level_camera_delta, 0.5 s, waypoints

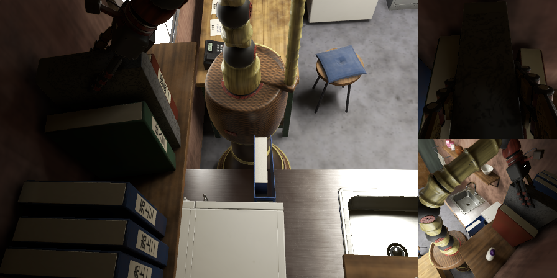R -326 555 464, -74 67 -6, -8 1 100, 63. Camera 1586, -13 88 45, 99 14 0

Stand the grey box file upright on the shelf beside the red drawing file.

R500503496501500500515
